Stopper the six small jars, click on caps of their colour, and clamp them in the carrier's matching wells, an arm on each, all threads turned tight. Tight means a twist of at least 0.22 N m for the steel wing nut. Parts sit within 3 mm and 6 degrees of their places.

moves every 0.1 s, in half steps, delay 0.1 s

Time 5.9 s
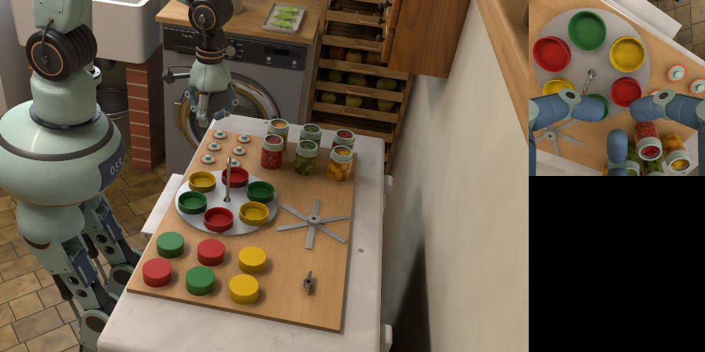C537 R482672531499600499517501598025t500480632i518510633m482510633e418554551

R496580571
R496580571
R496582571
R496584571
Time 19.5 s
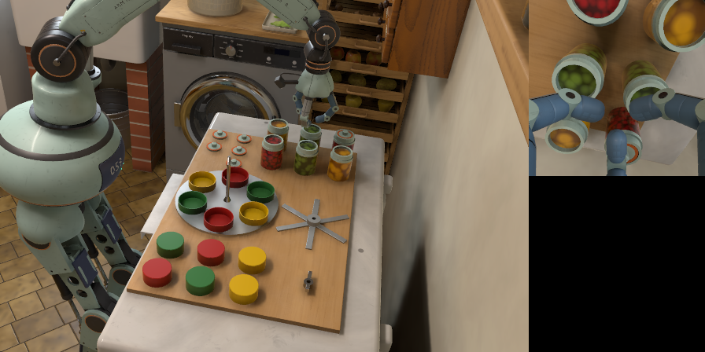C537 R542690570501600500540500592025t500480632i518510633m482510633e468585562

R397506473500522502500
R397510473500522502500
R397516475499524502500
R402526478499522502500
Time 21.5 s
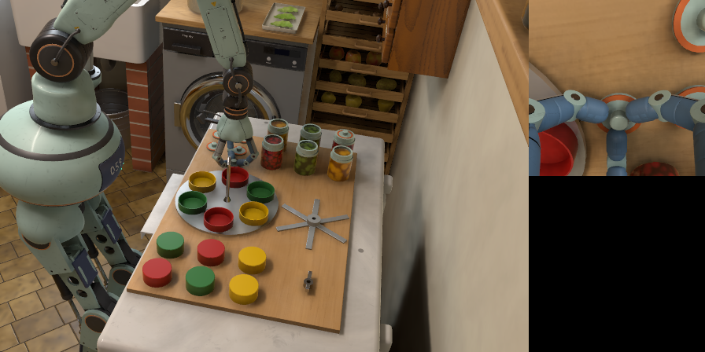C537 R496719560500600500572500569017t500484633i514508633m485509633e461577557

R500502500t500504500i495497500m502499500
Rt500504500i500500499m500500499
Ri501501500
Rt500502498i496498497m505498497
Rt500503497i491495495m509495495
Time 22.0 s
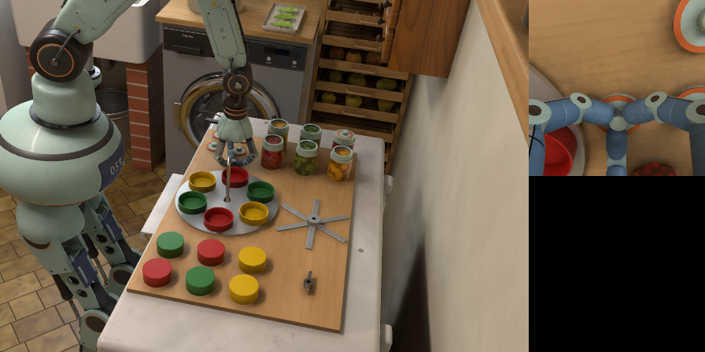C537 R496719560500600500572500569013t500488633i513508633m485508632e461577557

R500498500t500505496i489493493m511494494
R501482498
R504464493i490495494
R512438483
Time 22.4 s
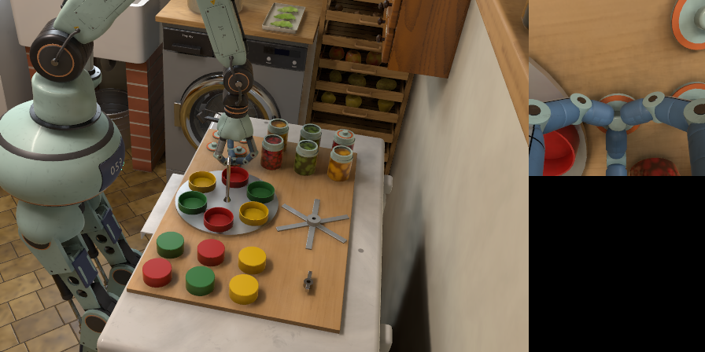C537 R497716560500600500572500569010t500488632i511506632m487507632e460576557

R525422474i490496494
R543420473
R560430477
R578444483
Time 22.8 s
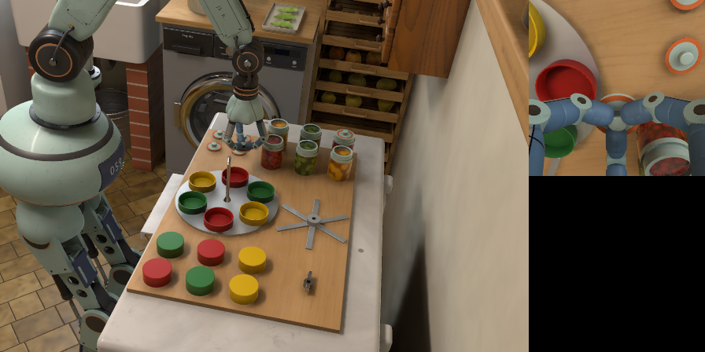C537 R504700554500600500572500569010t500488632i511506632m487507632e451569555

R590458489
R596474496
R598484499
R601492503
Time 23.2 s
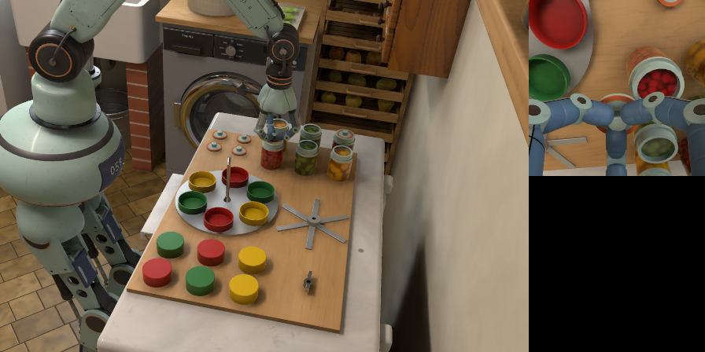C537 R524692552499600500572501569010t500488632i511506632m487507632e456572554

R600496505
R600498507
R600500507
R600500507
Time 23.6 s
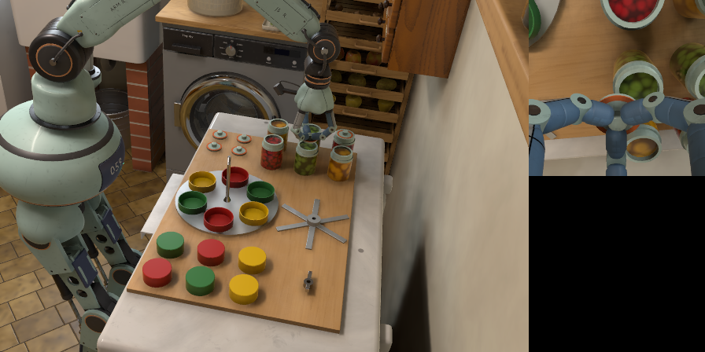C537 R549691554499600500572501569010t500488632i511506632m487507632e472589555

R594502506501498498500
R575504505
R552506502
R527504500
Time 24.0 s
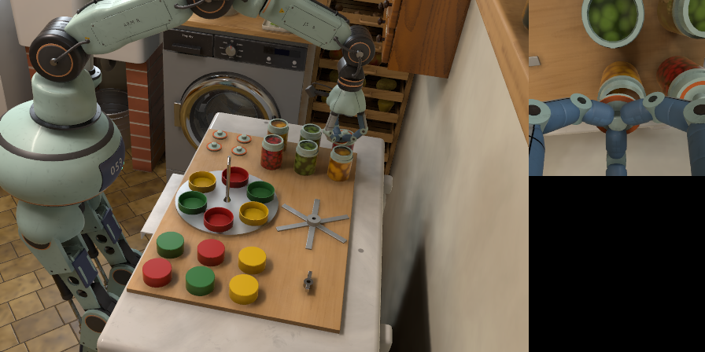C537 R564692555499600500572501570010t500488632i511506632m487507632e480603555

hold
hold
hold
hold
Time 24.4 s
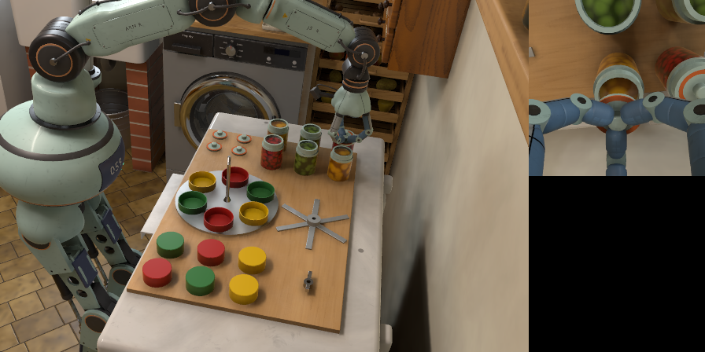C537 R566692555500600500572500570010t500488632i511506632m487507632e482607555

R500518502
R499534502
R499534502
R498524500
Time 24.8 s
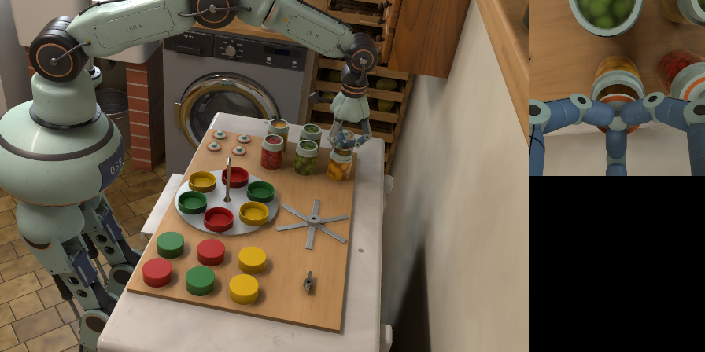C537 R566698555500600500572500570010t500488632i511506632m487507632e483609555

R500516500
R500512500
R500510500
R500508500
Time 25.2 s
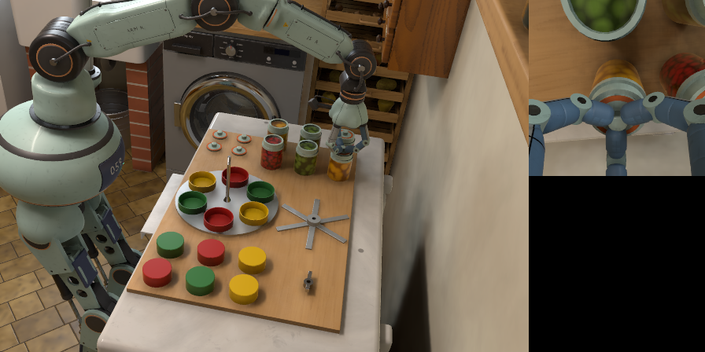C537 R566700555500600500572500570010t500488632i511506632m487507632e483610555

hold
R500502500
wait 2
Rt500503498i495498497m505498497
R500500500t500500501i499500500m501500500
Rt500498500i502501500m498501500
Rt500496500i503502500m497502500
Rt500492500i506504500m495503500
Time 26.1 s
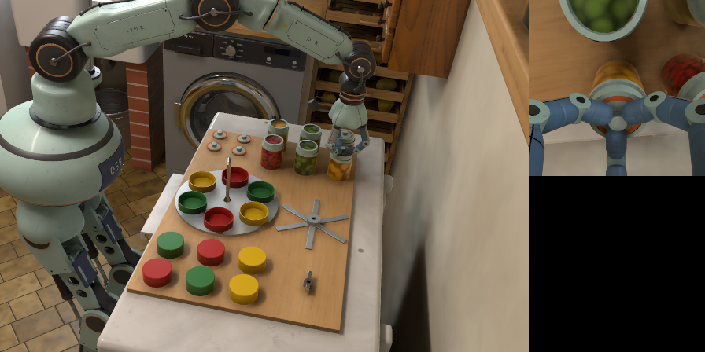C537 R566701555500600500572500570013t500487633i513507633m485508633e483610555

Rt500491500i506504500m494504500
Rt500492500i506504500m496503500
R500498500t500495500i503502500
R499482502i501501500
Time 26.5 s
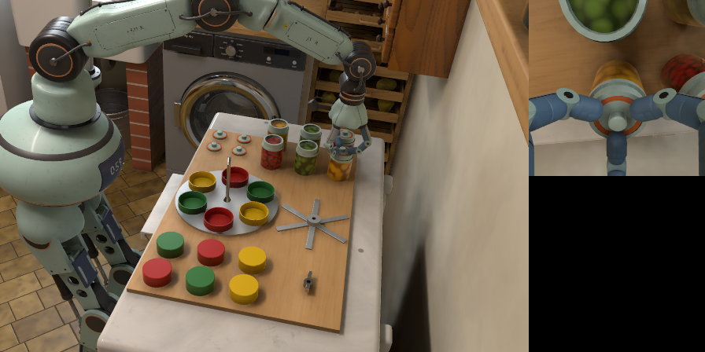C537 R566701555500600500572500570028t500478632i519511632m480511632e483610555

R491462506t500501500i499500500m502499500
R468450514t500503500i499499500
R444450524i499499500
R423466531
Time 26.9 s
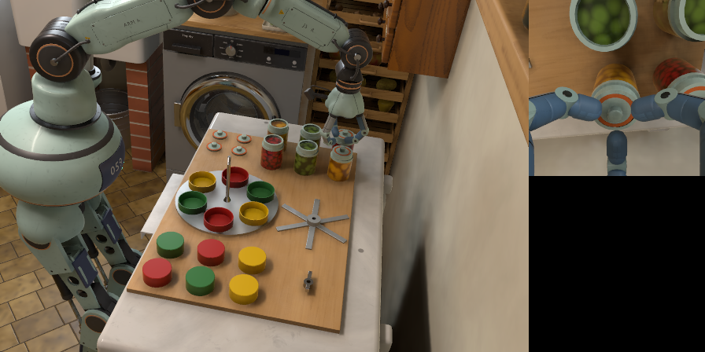C537 R561693557500600500572500569027t500478632i518511632m482511632e480603556

R409490532
R405506531
R405512531
R405516531
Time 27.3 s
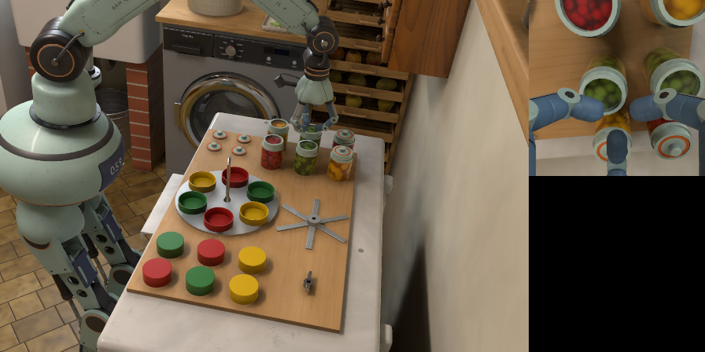C537 R541691564501600500572499570026t500479632i518510632m482510632e468585559

R405518531
R406520530
R408522528499502502500
R406524528
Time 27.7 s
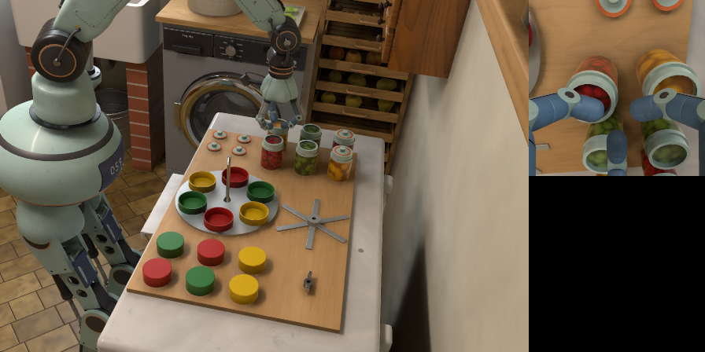C537 R520695571501600500572499570026t500479632i518510632m482510632e458574562

R408528526
R406532520
R408534518
R409536515
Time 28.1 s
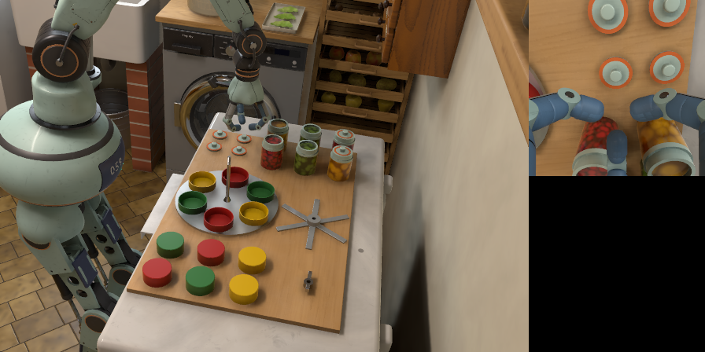C537 R499702576500600499572500569026t500479632i518510632m482510632e450569564

R415538514
R435536511
R461530507
R482518502
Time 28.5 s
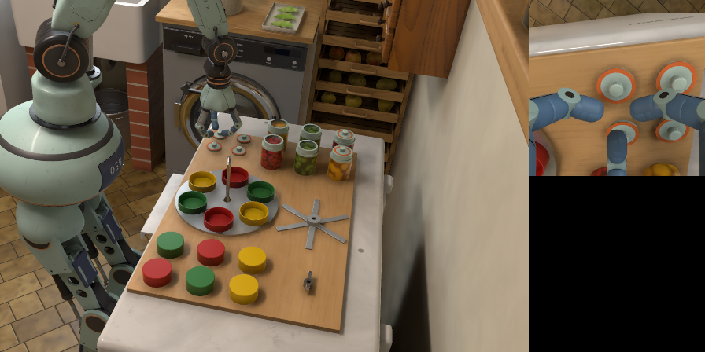C537 R483709579500600500572500569026t500479632i518510632m482510632e448568567

R494506501
hold
R500500500
R502504500
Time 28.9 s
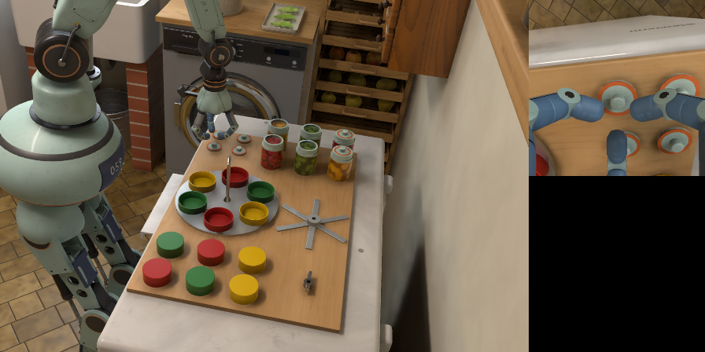C537 R482711579500600500572500569026t500479632i518510632m482510632e449568568

R501518498
R503534497
R502536500
R502528500t500504500i496498500m504498500
